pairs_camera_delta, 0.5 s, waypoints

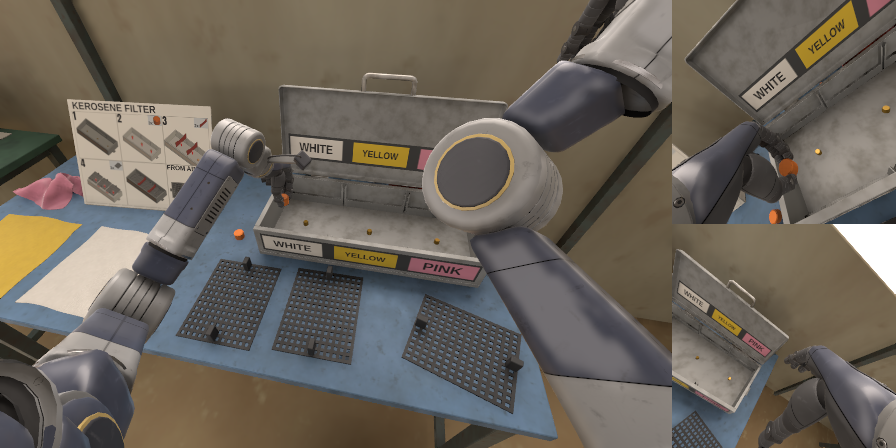R 306 -187 363, 0 71 71, 17 -70 69, 96, tips 15 -12 123, 21 106 124, 4 106 125, -13 107 122, -28 104 102. L -128 -65 726, 0 71 71, -18 70 -70, 17, tips 15 -29 124, 24 -61 126, 7 -61 125, -10 -43 56, -22 -42 51. Base. Head 10 45. Camera 615, 0 -70 -71

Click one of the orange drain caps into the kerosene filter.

R: position x=+0 y=+0 z=+0 rotation rx=+0.0 ry=+0.0 rz=+0.0 | L: position x=+44 y=+5 z=+57 rotation rx=+0.3 ry=+0.0 rz=-0.1 grip=-15 thumb thumb_x=+3 thumb_y=-25 thumb_z=-9 index index_x=-3 index_y=+14 index_z=-5 middle middle_x=-1 middle_y=+11 middle_z=-5 ring ring_x=+0 ring_y=+0 ring_z=+0 little little_x=+0 little_y=+0 little_z=+0 | base forward=+0 left=+0 turn_left=+0.0
